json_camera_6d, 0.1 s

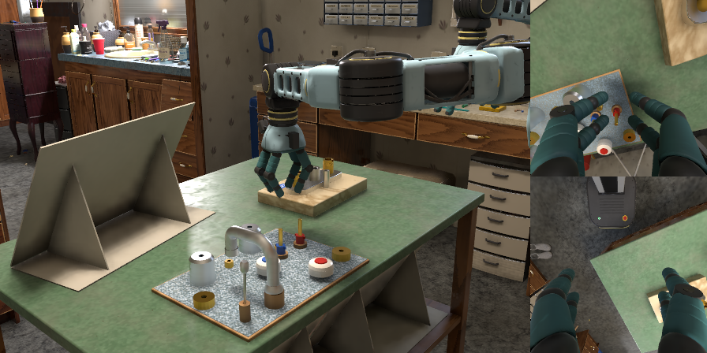R 454 -162 1289, 3 95 32, -90 16 -40, 112, tips 19 -66 131, 19 66 131, -19 66 131, -19 -66 131. L 40 20 1183, 3 95 32, 87 -18 46, 27, tips 19 21 131, 19 -21 131, -19 -21 131, -19 21 131. Base. Camera 1356, -3 -95 -32
{"right": {"position": [0.454, -0.162, 1.289], "rotation": [0.426, 0.276, -0.862, -0.904, 0.162, -0.396], "gripper": 0.112, "thumb": [0.019, -0.066, 0.131], "index": [0.019, 0.066, 0.131], "middle": [-0.019, 0.066, 0.131], "ring": [-0.019, -0.066, 0.131]}, "left": {"position": [0.040, 0.020, 1.183], "rotation": [-0.498, -0.262, 0.827, 0.867, -0.183, 0.464], "gripper": 0.027, "thumb": [0.019, 0.021, 0.131], "index": [0.019, -0.021, 0.131], "middle": [-0.019, -0.021, 0.131], "ring": [-0.019, 0.021, 0.131]}, "base": [0.000, 0.000, 0.000]}

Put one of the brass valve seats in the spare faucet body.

{"right": {"position": [0.454, -0.162, 1.289], "rotation": [0.426, 0.275, -0.862, -0.904, 0.161, -0.396], "gripper": 0.112, "thumb": [0.019, -0.066, 0.131], "index": [0.019, 0.066, 0.131], "middle": [-0.019, 0.066, 0.131], "ring": [-0.019, -0.066, 0.131]}, "left": {"position": [0.040, 0.019, 1.161], "rotation": [-0.579, -0.242, 0.779, 0.815, -0.208, 0.541], "gripper": 0.027, "thumb": [0.019, 0.022, 0.131], "index": [0.019, -0.022, 0.131], "middle": [-0.019, -0.022, 0.131], "ring": [-0.019, 0.022, 0.131]}, "base": [0.000, 0.000, 0.000]}
